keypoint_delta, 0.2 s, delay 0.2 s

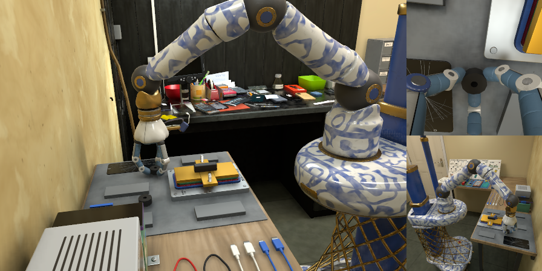R -148 400 793, 0 100 -1, -25 -1 -97, 25, tips 0 -21 146, 18 10 146, -17 10 146. Base. Camera 418, -1 36 93, 100 3 0

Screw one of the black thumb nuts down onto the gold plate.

R500495500496499485504499515t500516493i481489489m518489490 B500500500
